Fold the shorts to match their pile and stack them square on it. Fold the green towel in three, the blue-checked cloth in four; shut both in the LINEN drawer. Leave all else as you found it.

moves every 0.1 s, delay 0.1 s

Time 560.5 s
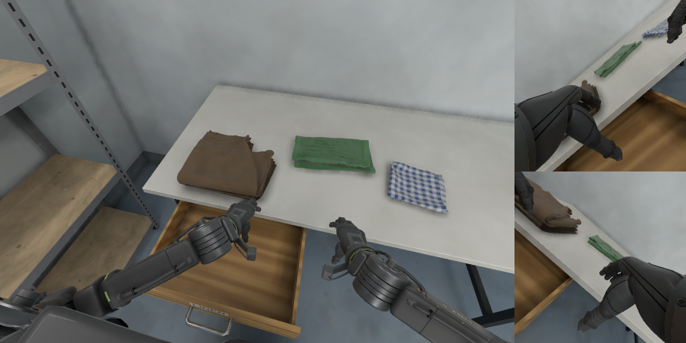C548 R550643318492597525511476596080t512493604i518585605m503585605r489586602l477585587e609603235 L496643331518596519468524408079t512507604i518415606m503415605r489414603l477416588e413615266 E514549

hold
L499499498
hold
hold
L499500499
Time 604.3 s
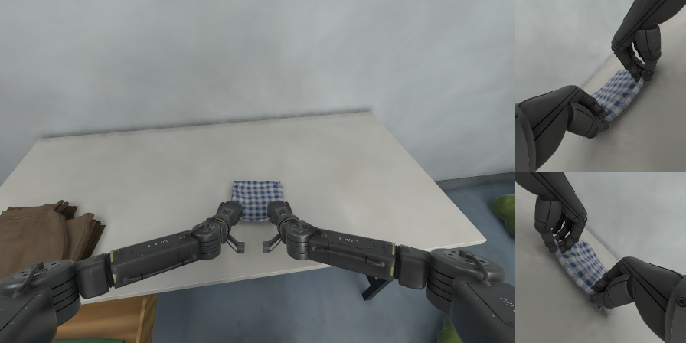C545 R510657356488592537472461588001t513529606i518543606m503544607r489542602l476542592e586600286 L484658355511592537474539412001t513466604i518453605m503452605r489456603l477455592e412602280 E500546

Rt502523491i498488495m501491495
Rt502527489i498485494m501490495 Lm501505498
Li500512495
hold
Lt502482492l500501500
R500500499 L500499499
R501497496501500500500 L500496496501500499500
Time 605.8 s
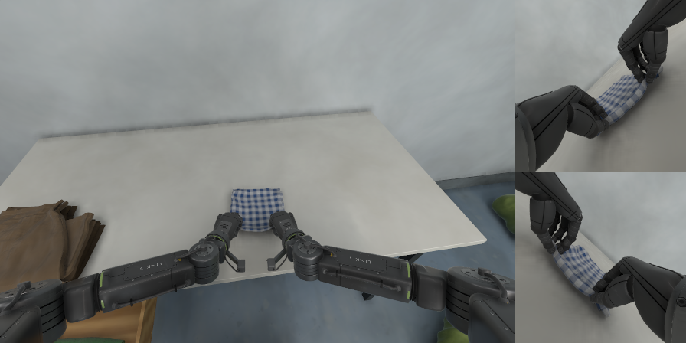C545 R512656345482588543472454584000t512531606i516544606m503544607r489539602l477540592e592603278 L485656344515589544479546414001t513466604i517453605m504452605r489457602l477457592e408606272 E500546

R503501472505498504500 L502500470506498497500m500506498
R503500472506498504500 L502500471506498497500
R503500473506498503500 L502500470507497498500
R503500473506498503500e508504483 L502500470507497498500e499508482
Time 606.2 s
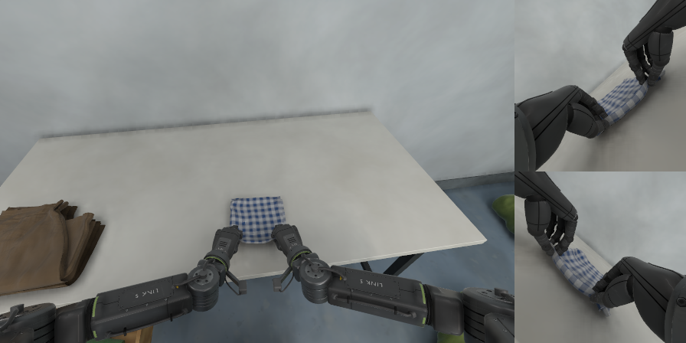C545 R513656336476585548472447580000t512531606i516544606m503544607r489539602l477540592e596605271 L486656334517585550484553417000t513466604i517453605m504452605r489457602l477457592e407609264 E500546

R502501473506498503500e507503484 L502501470507497498500
R503501473507499503500e507503483 L502501471507498498500
R502501473507498503500 L502501471507498498500
R502501472507498503500 L502501470507498498500
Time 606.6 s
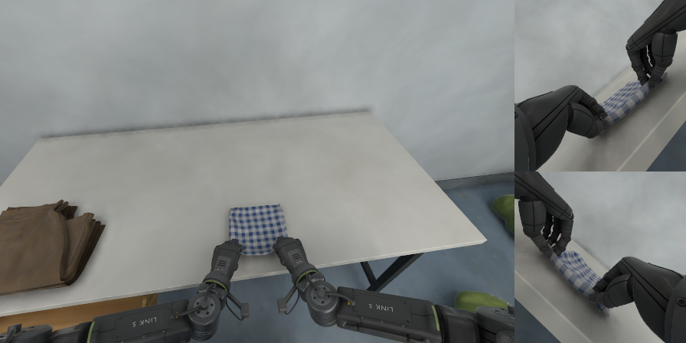C545 R513656327472580553473440576000t512531606i516544606m503544607r489539602l477540592e599606265 L486656324517580558488560421000t513466604i517453605m504453605r489457602l477457592e407612257 E500546

R502501472507498503500 L502501470507497499500
R502502472508498503500 L503502470508497499500
R503503473508498502500 L503503471509497500500
R503504475508499501500 L502504474508498500500e508510475
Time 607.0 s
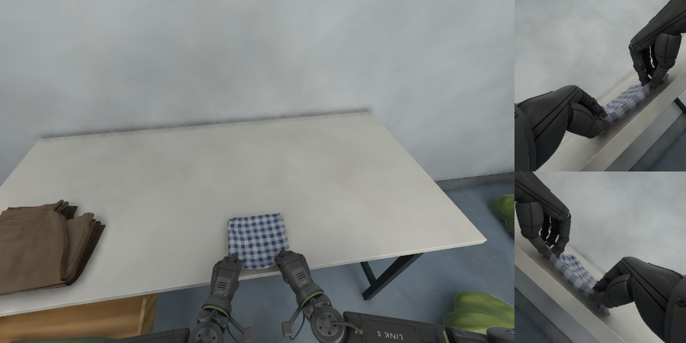C545 R514656317468574559473433569000t512531605i516544606m503544607r489539602l477540592e601607259 L487656314516574565491567426000t513466604i517453605m504452605r489457602l477457592e408615251 E500546

R503504478507499501500 L502504477507498501500e508509472
R502504483505499501500 L501503482505499501500e507508475
R501503487504499501500 L501503486504499500500e506505481
hold
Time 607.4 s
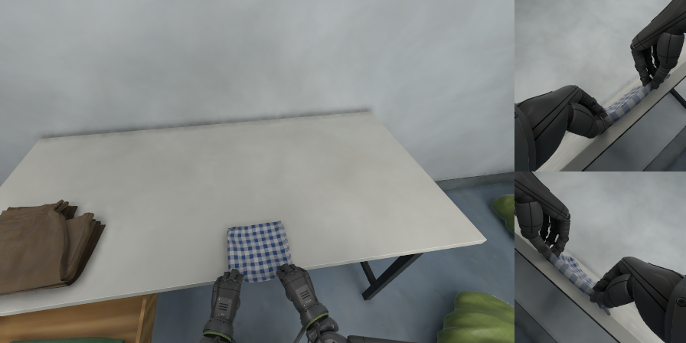C545 R515657310466568565473427563000t512531605i516544606m503544607r489539602l477540592e602608254 L488657306514568572492573432000t513466604i517453605m504452605r489457602l477457592e411618242 E500546

hold
hold
hold
hold
R500500496501500500500 L500500496501500500500
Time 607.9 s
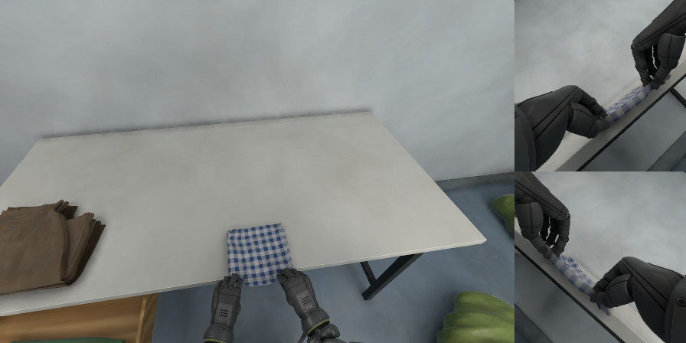C545 R515658308466567566474426562000t512531605i516544606m503544607r489539602l477540592e602609254 L488658304514567573493574433000t513466604i517453605m504452605r489457602l477457592e412619240 E500546

R500501494502500501500 L500501494502500500500
R501502492503500501500 L500502493503500500500
R500502492503500501500 L500502493503500500500e503503492
R500501494
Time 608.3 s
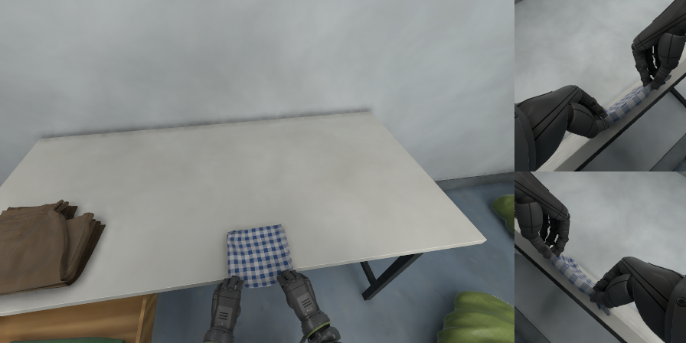C545 R516658307465565567474424560000t512531605i516544606m503544607r489539602l477540592e601609253 L488658303514566574493575435000t513466604i517453605m504452605r489457602l477457592e412619239 E500546

hold
L500500498
hold
L500500499
Rt503525489 Lt502482492
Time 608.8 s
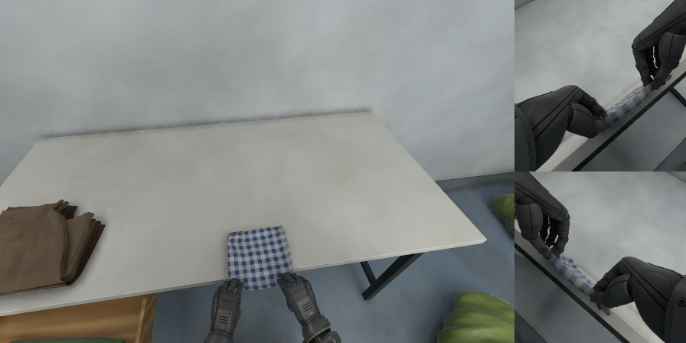C545 R516658306465564568474423559000t512531605i516544606m503544607r489539602l477540592e601609252 L488658302514564575493576436000t513466604i517453605m504452605r489457602l477457592e413619237 E500546

Rt502520492i500489495m501493495r500502500l500502500 Lt502486495i500509497m500504498r501500500l500499500
Rt501509496i501497498m501499497r500506500l499506500 Lt500495499i500504499m500502499r501497500l499496500
Rt500501499i501502499m500503498r500507500l500506500 Lt500502501i500501500m500501500r500496500l500495500
Rt500500499i501502499r500507500l500506500 Lt500502501i499500500r500496500
R500500499m500501499r500504500l500504500 Ll500497500
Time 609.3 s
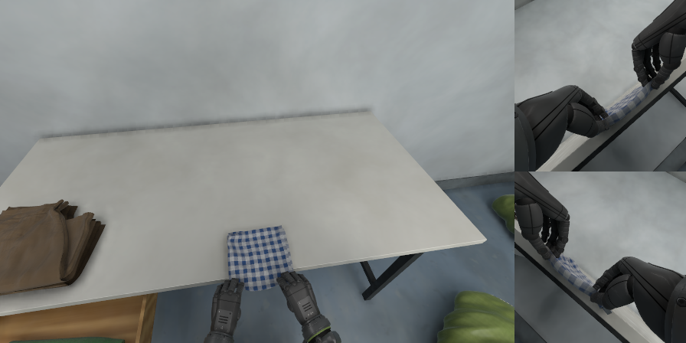C545 R516658306465564568474423559003t513531605i518546606m503547606r489545602l477546592e601609252 L488658302514564575493576436003t513468605i518453606m503452606r489454602l477453592e413619237 E500546

Rt500499499i500503499m500503499r500504500l500505500 Lt500502499i500498499m500499499r500497500l500497500
Rt500497500i500503500m500503500r500503500l500504500 L499500499t500503499m500498499r500497500l500496500
R500500500 Li500498500m500498500
Rt500499501
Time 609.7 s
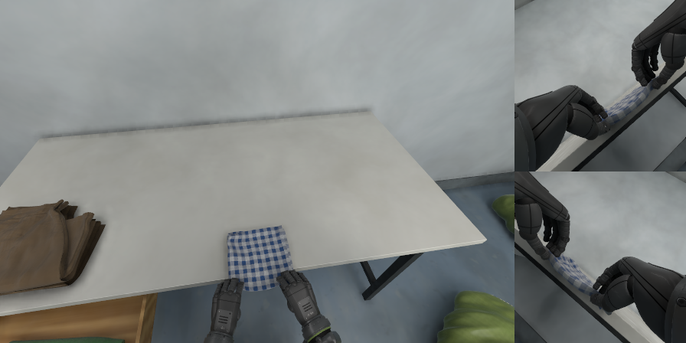C545 R516658306465564568474423559008t513529604i518549605m503550605r489549602l477551592e601609252 L488658302514564575493576436006t513470604i518451605m503451605r489451602l477449592e412619237 E500546

Rt500497500i500503500m500503500r500503500l500503500 Lt500503500i500496500m500496500r500497500l500497500
Rr500503500 Li500497500m500497500
R500500499i500502500
hold
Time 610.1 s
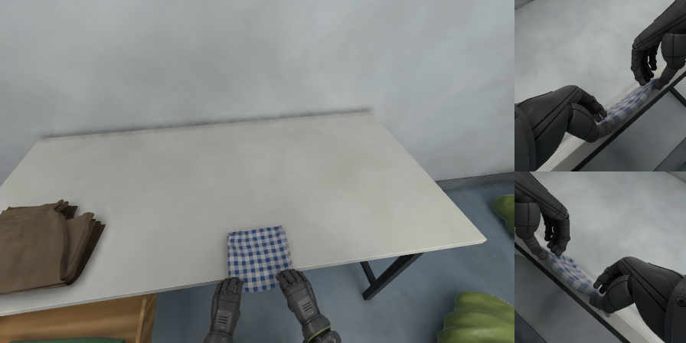C545 R516658306465564568474423559014t512526604i518552605m503552605r489552602l477554592e601609252 L488658302514564575493576436013t513474604i518448605m503448605r489448602l477446592e412619237 E500546

Rt500497500i500503500m500503500r500503500l500503500 Lt500503500i500497500m500497500r500497500l500497500
R499501500 L500500499
Rt500497500i500503500m500503500r500503500l500503500 L500501499t500503500i500497500m500497500r500497500
R499502500t500496500i500503500m500503500r500504500l500504500 L500502500t500504500i500496500m500496500r500496500l500497500
R500502500i500503500m500503500
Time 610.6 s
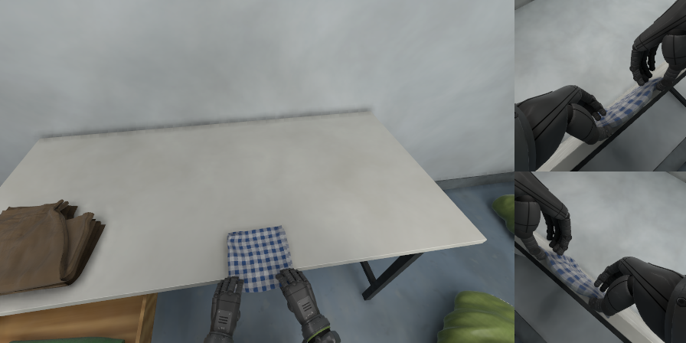C545 R516659306465564568474423559020t512523604i518556605m503556605r489556602l477557592e601610252 L488659302514564575493576436019t512477604i518445605m503445605r489444602l477443592e412619237 E500546

R500502501t500495500i500504500m500504500r500505500l500505500 L500502501t500505500i500495500m500495500r500495500l499495500
R499502501t500498500r500502500l500503500 L500503501t500503500i500498500m500497500r500497500l499497500
R499502502t500495500i500505500m500505500r500505500l500505500 L499503502t500505500i500495500m500495500r500495500l500495500
R499503502t500497500i500503500m500503500r500502500l500502500 L499503502t500503500i500497500m500497500r500498500
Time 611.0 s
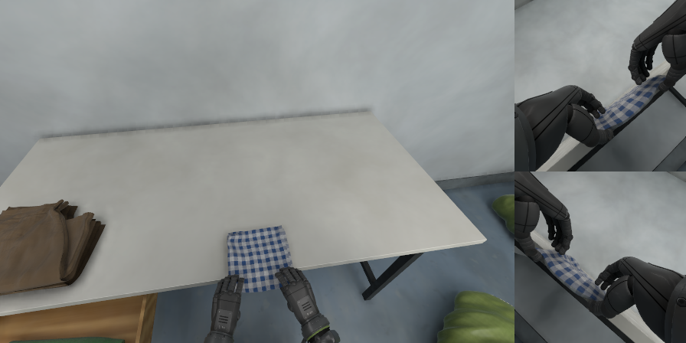C545 R515660307465564568474423559028t512519604i518560605m503560605r489560602l477562592e601610253 L488660302514564575493576436029t512481604i518440605m503440605r489439602l477438592e413620237 E500546

R499503503t500494500i500505500m500505500r500505500l500505500 L500503503t500505500i500495500m500495500r500495500l500495500
R498503504t500497500i500502500m500502500r500502500l500502500 L500503504t500503500i500498500m500498500r500498500l500498500
R498502507t501496500i500504500m500504500r500504500l500504500 L500503508t500504500i500496500m500496500r500496500l500496499
R498501509 L500502510m500498500
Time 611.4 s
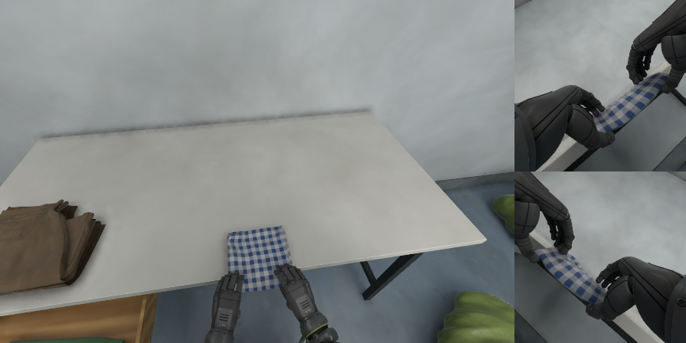C545 R515661308465564568474423559038t512514604i518564605m503564605r489565602l476567592e600611253 L488661304514564575493576436037t512486604i518436605m503435605r489435602l477433592e413620238 E500546

R498501510t500497500i500503500r500503500l500503500e496500508 L501501511t500503500m500498500r500497500l500497500
R497501508 L500501509m500499500
R498500505t500499500 L500500505
hold
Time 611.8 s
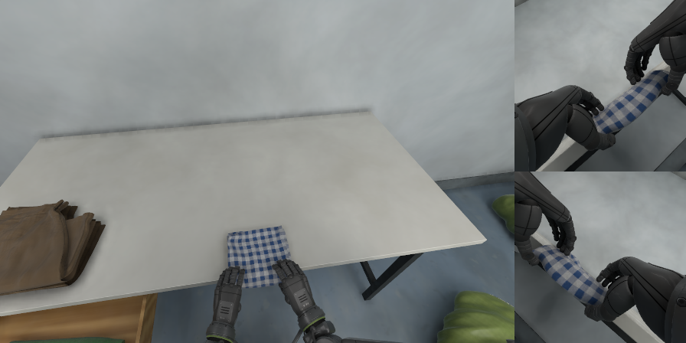C545 R514662311465564568474423559044t513511604i518567605m503567605r489568602l476570592e598611255 L488662307514564575493576436043t512489604i518433605m503433605r489432602l477430592e414620240 E500546

hold
hold
hold
R500501498502500501500t500499500i500501500m500502500r500502500l501501500 L500501498502499499500t501501500i500498500m500498500r500499500l500499500
R500502497504501502500t500498500i500503500m500503500r500503500l501502500 L500502497505499499500t501502500i500497500m500497500r500498500l500498500
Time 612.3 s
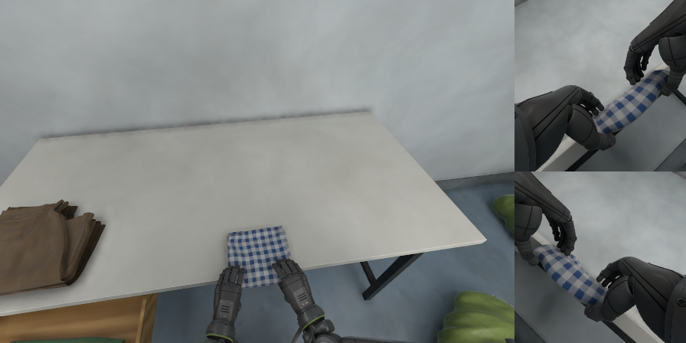C545 R514662312465564568474423559044t513511604i518568605m503567605r489568602l476570592e598611256 L488662308514564575493576436044t512489604i518433605m503433605r489432602l477430592e414620240 E500546

R500503496507501503500t500496500i500504500m500504500r500504500l500503500 L501503496508500499500t500504500i500496500m500496500r500496500l500497500
R500503497509500504500t500498500i500502500m500502500r500502500 L501503497510500499500t500502500i500498500m500498500r500498500e509505496
R500502503510500505500t500497500i500502500m500503500r500502500l500502500 L500502503511500498500t500503500i500497500m500497500r500497500l500498500e511505495
R500501509509500505500t500501500i500499500m500499500r500499500l500499500 L498501509510500498500t500499500i500501500m500501500r500501500l500501500e512505494
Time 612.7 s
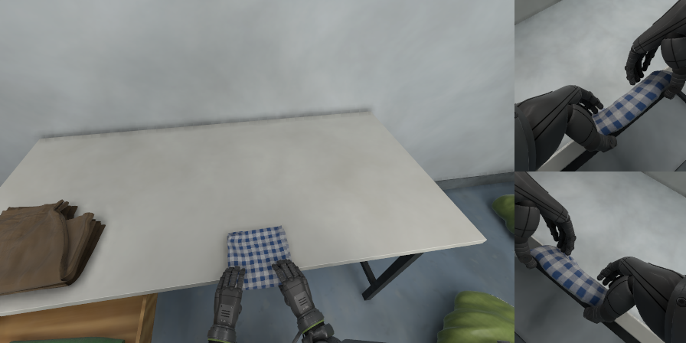C545 R514662311463557573478418553050t513508604i518571605m503571605r489572602l477574592e596613255 L489662307514557581494582444050t513492604i518429605m503429605r489429602l477426592e417621240 E500546

R500499509t500501500
R500498505t500504500i500497500m501497500r500497500 L498499504502500500500t500496500i500503500m500503500r500503500
R500497501500500499500m500499500r500494500l500495500 L500497500t500496500i500501500m500501500r500506500l500505500
R500496498499500499500t500509500i500495500m500498500r500494500l500494500 L500496499498499500500t501488500i500505500m500502500l500506500
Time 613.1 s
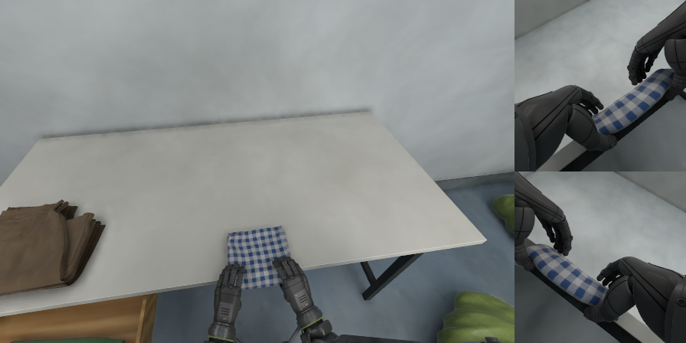C545 R514662314461551577481414547047t513510604i518569605m503569605r489570602l477572592e593614256 L488662310515551585495586449047t513490604i518431605m503430605r489430602l477428592e419623238 E500546

R501496498498500499500t500504500m500495500r500496500l500498499 L500495498t501481497i500510499m500505499r500504500
R501496498498500499500t500505500m500498500r500496500l500496499 L500495498498500500500t501479496i500512499m500507499r500503500l500503500
R500496498498500499500t500501500i500498500m500498500r500498500l500499500 L499496497498500501500t501483495i500511498m500508499r500505500l500505500
R500496497498500499500t500503500i500495500m500495500r500495500l500495500 L499497497498500501500t501490497i500508498m500507499r500507500l500507500
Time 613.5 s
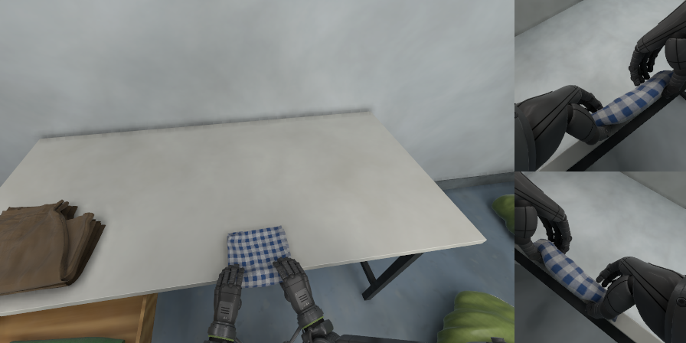C545 R514661314461553576480415549038t513515604i518565605m503566605r489564602l477567592e595613256 L488661310514552584496585448023t514473602i518440605m503435604r489435602l477434592e419622238 E500546

R500497497498500499500t500504500l500496500 L499497497498500501500t499499501i500503500m500505500r500507500l500507500
R501497497498500499500i500495500m500495500r500495500l500495500 L500497497497500500500t499506503i500499501m500502501r500506500l500505500
R501497497498500499500t500504500i500495500m500495500l500496500 L500497496497500500500t499505502i500499501m500501501r500504500l500504500
R500497496497500499500t500504500m500495500r500495500l500495500 L500497496497500500500t500500501i500501500m500502500r500504500l499504500
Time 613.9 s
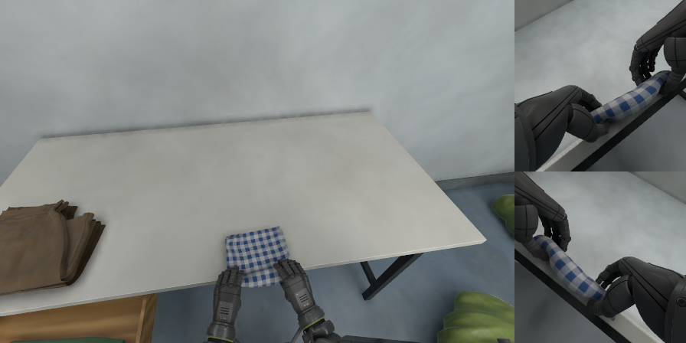C545 R515660313462555574479417551028t513519604i518560605m503561605r489558602l477561592e596612256 L488660309514556582495583444014t513470602i518445604m503442605r489444602l477442592e417622237 E500546

R500497496497500498500t500504500i500495500m500495500l500496500 L500497496t500497500i500503500m500503500
R500498496t500504500i500495500m500495500r500495500l500495500 L500498496498501501500t500496499
R501499496498500499500t500504500i500495500m500495500l500496500 L500499496498501501500t500496499i500503500m500503500r500502500l500502500
R501499496498500499500t500504500i500495500m500495500r500495500l500495500 L500499496497500500500t500495499i500504500m500503500r500503500l500503500
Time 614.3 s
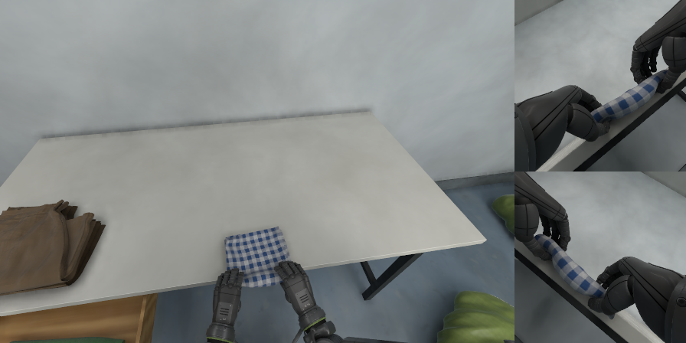C545 R515660312463558572477419554018t513523605i518553605m503554605r489553602l477555592e598611255 L488660308514558580494581442010t513468602i518447604m503445605r489447602l476446592e416621236 E500546

Rt500505500i500496500m500495500 Li500504499
R500499497498500499500t500505500i500495500m500495500r500496500l500496500 L499500497498500500500t500495499i500504499m500503500r500503500l500502500
R500500497t500505500r500497500 Lt500495499i500504499r500503500l500502500
R500500497t500505498i499497499m500498499r500495500l500495500 L499500497499500500500t500495498i499504499m500503499
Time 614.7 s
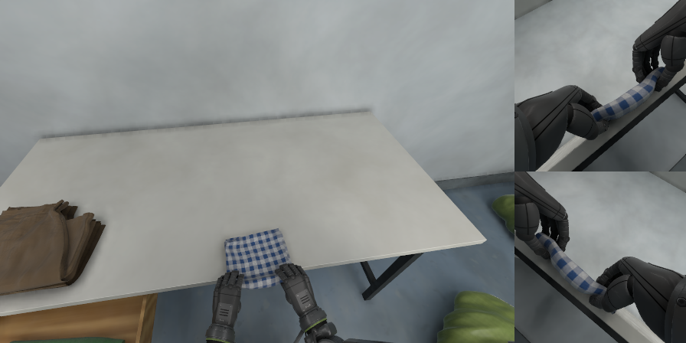C545 R515660311464560571477420556009t513528605i518549606m503549606r489549602l477551592e598611255 L488660307514560579494580440004t513465602i518449604m503447605r489450603l477448592e416621235 E500546

R500500498499500500500t501513495i499492497m500496498r500494500l500494500 L500499498499500500500t501494498i499506499m500503499r500502499l500502500
R501500498t502520492i499488496m500494498r500494500l500494500 L500499498t501493497r500502499
Rt502520492i499488496m501493498 Ll500502500
Rr501494497 Lt501492497i500507498m500503500r500502500
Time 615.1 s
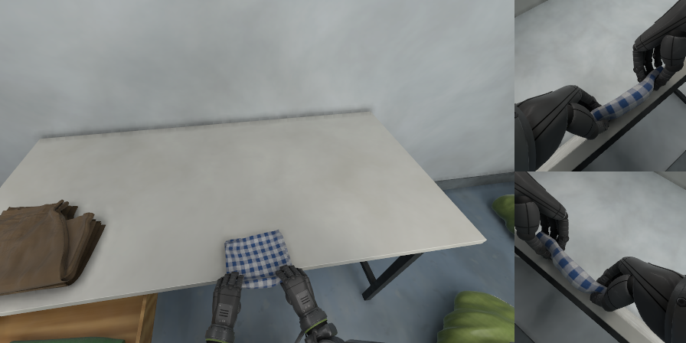C545 R515660310464561570476421557003t514532604i517547605m503547605r488546604l476544592e599611255 L488660306514561578494579439003t514465602i517449605m503450604r489452602l477451592e415621235 E500546

Rt501519492r502493497 Lt501491497m500503499
Ri500488495 Li500508497
Rr501495498 Lt501490496m500503499r501502500l500501500
Rm500493497 Lt501489496i500509497
hold
R500500500t501519492 L499499500499500500500t501488495i499509497m501503499r500502499
R500496500498500499500 L500495500498500500500t500487495i499510497m501504499l500501500
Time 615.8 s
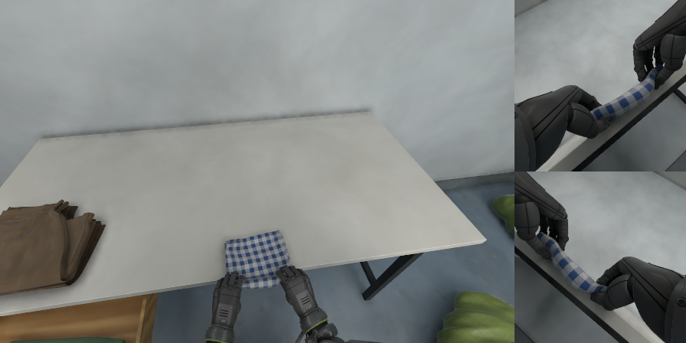C545 R515659310464561571476421556002t514532604i517547606m504547606r489544603l476543592e599611255 L488660306514561578494579439002t514465603i518450605m503450605r490453603l477453592e415621235 E500546

R500491501497500499500l501499500 L500490501497500501500r500503499
R500483503496500498500 L500482503496500501500t501487494m500504498
R499477505495500498500 L500477505494500501500t501486494i499511496m500505498l500501500
R499474507493500498500 L499475507493501500500
